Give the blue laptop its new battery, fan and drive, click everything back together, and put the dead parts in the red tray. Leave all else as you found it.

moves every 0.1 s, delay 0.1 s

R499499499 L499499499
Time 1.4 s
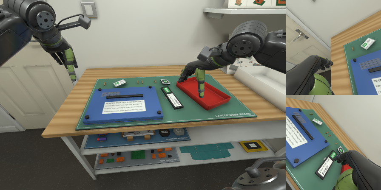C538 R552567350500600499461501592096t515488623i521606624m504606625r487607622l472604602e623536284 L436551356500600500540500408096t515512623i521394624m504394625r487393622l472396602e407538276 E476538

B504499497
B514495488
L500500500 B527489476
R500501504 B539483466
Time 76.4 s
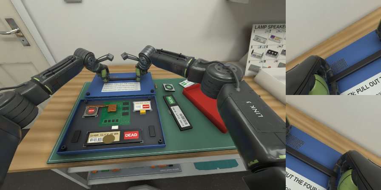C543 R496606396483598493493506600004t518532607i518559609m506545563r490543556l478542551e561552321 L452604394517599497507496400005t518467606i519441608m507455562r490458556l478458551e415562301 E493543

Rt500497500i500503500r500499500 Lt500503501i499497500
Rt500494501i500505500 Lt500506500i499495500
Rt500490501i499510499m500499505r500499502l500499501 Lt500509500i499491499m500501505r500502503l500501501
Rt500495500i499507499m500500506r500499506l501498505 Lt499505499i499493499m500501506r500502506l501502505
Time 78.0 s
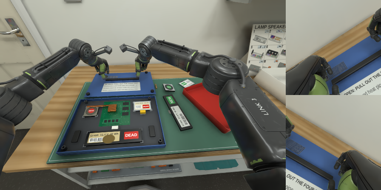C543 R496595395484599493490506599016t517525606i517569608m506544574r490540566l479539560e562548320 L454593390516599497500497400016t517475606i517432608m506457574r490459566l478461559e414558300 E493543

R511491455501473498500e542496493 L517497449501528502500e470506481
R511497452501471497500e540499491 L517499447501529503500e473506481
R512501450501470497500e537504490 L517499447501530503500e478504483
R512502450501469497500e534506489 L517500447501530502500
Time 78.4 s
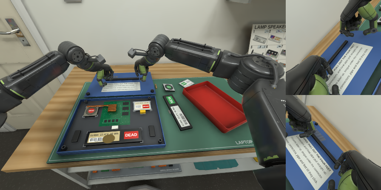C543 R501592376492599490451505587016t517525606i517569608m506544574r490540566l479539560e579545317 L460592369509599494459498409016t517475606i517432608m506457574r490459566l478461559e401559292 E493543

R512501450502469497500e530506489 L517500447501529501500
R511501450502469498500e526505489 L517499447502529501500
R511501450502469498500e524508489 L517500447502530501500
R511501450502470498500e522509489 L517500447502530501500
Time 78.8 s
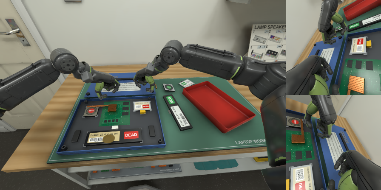C543 R506593354500600492418505556016t517525606i517569608m506544574r490540566l479539560e593547312 L467592346503600495424499435016t517475606i517432608m506457574r490459566l478461559e393561286 E493543

R512501450502470498500e520507489 L517499447502529501500
R512502451502470499500e518506489 L516501447502529500500
R510501456502473500500 L515502452502526500500
R509501462502477499500 L513504459502522500500
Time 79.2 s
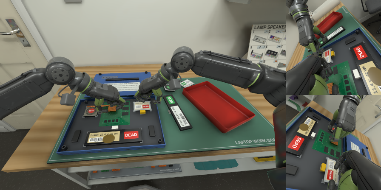C543 R511593334505600498401505516016t517525606i517569608m506544574r490540566l479539560e602550307 L474592324500600498404499473016t517475606i517432608m506457574r490459566l478461559e389563282 E493543

R506500472501483499500 L509507472501516499500
R504500481500489500500 L504510485500509499500
R502500490500494500500 L502507494
hold
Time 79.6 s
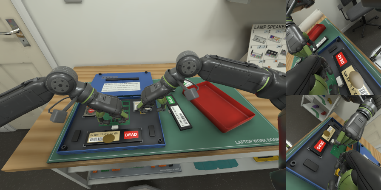C543 R513593323505600501400505493016t517525606i517569608m506544574r490540566l479539560e605552305 L477596314500600500400500493016t517475606i517432608m506457574r490459566l478461559e389566281 E493543

hold
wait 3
L499499499
R499499499
hold
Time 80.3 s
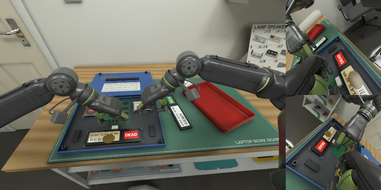C543 R513593323505600501400505493016t517525606i517569608m506544574r490540566l479539560e606552305 L477596313500600500400500493016t517475606i517432608m506457574r490459566l478461559e389567281 E493543

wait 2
Rt500500501i500500502
Rt501495508i500507510m499500510
Rt502482516i501521516m498508530
Rt499470515i505531513m499536546
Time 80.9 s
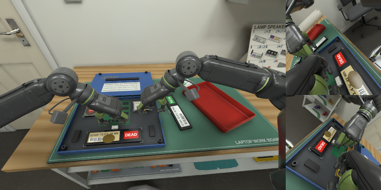C543 R513593323505600501400505493021t517522612i517574615m506543581r490540566l479539560e605552305 L477596313500600500400500493016t517475606i517432608m506457574r490459566l478461559e389567281 E493543

Rt500470508i505527505m500560538
Rt499481501i505514500m502548518
Rt498491499m502530503
Ri502501500
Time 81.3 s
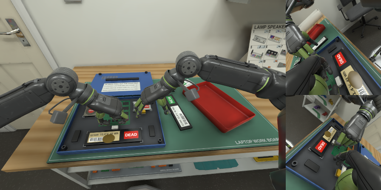C543 R513593323505600501400505493096t517490624i522605624m506599625r490540566l479539560e605552305 L477596313500600500400500493016t517475606i517432608m506457574r490459566l478461559e389567281 E493543

hold
hold
R499507499 L500505499t499504500i499496500
R499515499 L499511498
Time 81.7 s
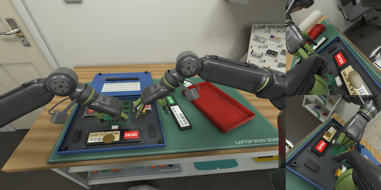C543 R513593323505600501400505493096t515488623i524606624m506606626r490540566l479539560e605552305 L477596314500600500400500493016t517475606i517432608m506457574r490459566l478461559e389567281 E493543

R499517499 L499514498
R500514499 L500512499501501500500t500501500i500499500
R501509499 L500507499
L500502499500500500500
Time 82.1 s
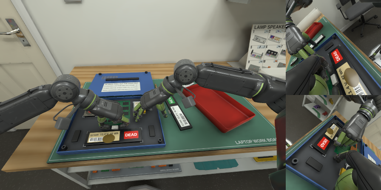C543 R512599323504600501400504493096t515488623i524606624m507606625r490540566l479539560e605555305 L476602313500600501400500493021t516479606i517428608m506457574r490459566l478461559e388569280 E493543

R501504499
hold
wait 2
R500506498 Lt501495500i501505500
R501508498m499500501
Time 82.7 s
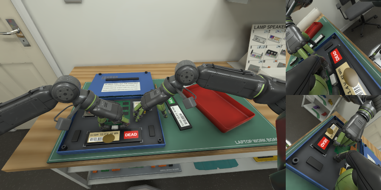C543 R512600323503600501400503493096t515488623i524606624m507606625r490540566l479539560e606556305 L476602313500600500400500493021t517478606i517428608m506457574r490459566l478461559e388570280 E493543

Li500505500
R501508499499500497500 L500499500t500498500i500505500
Li501505500
Rm499500502 Lt500498500i501505500
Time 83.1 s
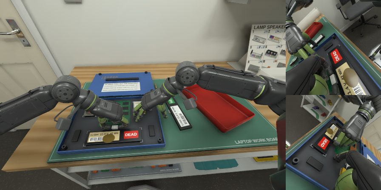C543 R512600323502600501400502493096t515488623i524606624m506606624r490540566l479539560e607556304 L476602313500600501400500493013t517473607i517435608m506457574r490459566l478461559e388570280 E493543

Lt500497500i500500499
Lt500499500i500501500
Rm499500502 Lt500493497i501509496m500500498r500500499l501500499
L499499500t501484492i503518490m500500497r500500497l501500497
L499498500t503478488i505523485m500500497
L499496500m500500497r500500497
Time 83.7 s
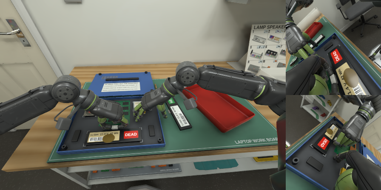C543 R512600323501600501400501493096t515488623i524606624m506606625r490540566l479539560e607557304 L476602313500600501400500493010t517471606i518436608m506457573r490460565l479461558e388570280 E493543

L500494500t503477488i505524485m500500497r500500497l500500498
L500494500m500500497l501500498
L500495500t501477487i505523485m500500497r500500497l501499498
L500495501m500500497l500499498
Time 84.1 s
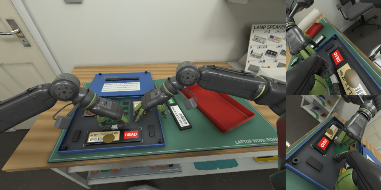C543 R512600323501600501400501493096t515488623i524606624m506606625r490540566l479539560e607557304 L477600314500600501400500493009t519471607i518437609m506457569r490460561l479460555e388569280 E493543

L500494501t501476486m500500497r500499497l500500498
L500494501m500500497l500500498
hold
Rm499501501 Lm500499498r500499498l500499499
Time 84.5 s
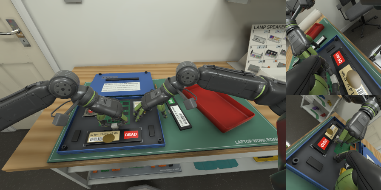C543 R512600323501600501400501493096t515488623i524606624m506606625r490540566l479539560e607557304 L477598314500600501400500493009t519471607i518437609m506456565r490459558l479460553e389568281 E493543

hold
hold
Lt501477486r499499499l500499499
hold
L499500500
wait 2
Rm499501501
hold
R500507499 Lt500478487i505522486r500499500
R500502499 L499495500t499482490i504519489
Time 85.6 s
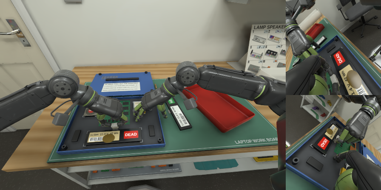C543 R512600323501600501400501493096t515488623i524606624m506606625r490540566l479539560e607557304 L477598314500600501400500493010t519471607i518437609m506456563r489458556l478458551e389568281 E493543

R499497500m498502501e495492505 L498489500t499485492i504516491
R499493500m499501501 L499488499t499487493i503515492
R499490499 L500490499t500489494i500513492
R500491499m501499499 L500494499t502490495i496512493
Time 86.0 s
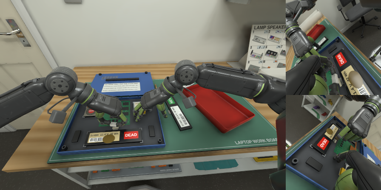C543 R512599323504600500400504493096t515488623i524606624m505608626r490540566l479539560e606555304 L476595314500600500400500493009t516470607i524437609m506456563r490457556l478458551e389567281 E493543

L500497499t502491495i500512493
R500499499m501499499 Lm500499500
Lt501492496i501512494
Li501511494
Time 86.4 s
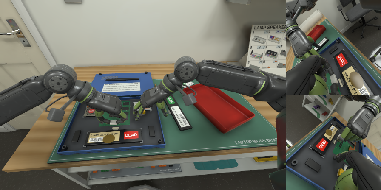C543 R512597323505600501400505493096t515488623i524606624m506607625r490540566l479539560e605554305 L476594314500600500400500493010t516470607i519436609m506455563r490457556l478458551e389566281 E493543

hold
hold
L501499498
hold
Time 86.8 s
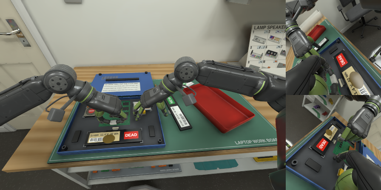C543 R512597323505600500400505493096t515488623i524606624m506606625r490540566l479539560e605554305 L476594313500600500400500493010t516471607i518436609m506455563r490457556l478458551e389566281 E493543

hold
hold
R499493498500502500500t500511501i500488501m500488500 L497493499
R497487497500506500500t500512501 L493487500
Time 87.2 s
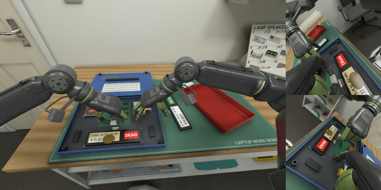C543 R512597323505600500400505493096t515488623i524605624m506606625r490540566l479539560e605554305 L476593313500600500400500493010t516471607i518436609m506455563r490457556l478458551e389566281 E493543

R492489494500512501500t500514501i500488500m500488500 L482488501
R488495491500519501500t500511500i500489500m500488500 L470493503
R484498488500525500500t500511500i500490500m500489500 L460497504
R482499487501528501500t500503500i500498500m500498500 L454499505
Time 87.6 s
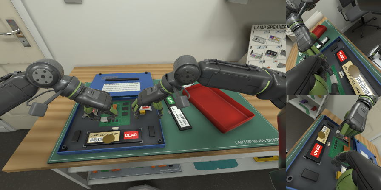C543 R508594320505600499401505516067t515505625i524587626m506588625r490540566l479539560e605551305 L467589314500600501400500493010t516471607i518436609m506455563r490457556l478458551e385564277 E493543

R481500486501530501500t500501500i500497500m500497500e483486510 L452499505
R481500486500531501500t500501500e476487514 L453499505
R481500487500530502500t501509500i500494500m500494499r500500498l500500498e469489516 L459499504
R482500487501530502500t500502500i500499500m500499500r500500501l501500500e462489517 L466499504
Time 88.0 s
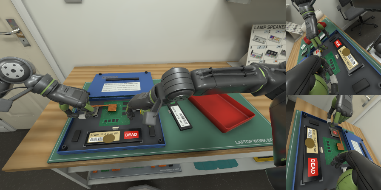C543 R500593315503600499418503557059t515509625i524583626m506584625r490540566l479539560e597545310 L446589317501600500400501493010t516471607i518437609m506455563r490457556l478458551e378564265 E493543

R483500487501531501500t500508500i500496500m500495500r500500499l500500499e453487517 L476499502
R482499487500531501500t500498500i500502500m500501501r500500501l500500501e447486515 L484499501
R482499487500530501500m500501500 L492499500
R483500487501529501500t500496500
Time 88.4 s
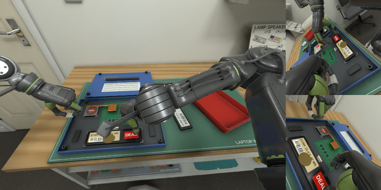C543 R492593309501600499452501588052t515514625i524581626m506581626r490540565l478539559e578540317 L436589318500600500400500493010t516471607i518437609m506455563r490457556l478458551e376563260 E493543

R485500488501526500500
R487499490501522500500e455487498
R491499492501516500500e467484495
R495499494500511500500e479487495
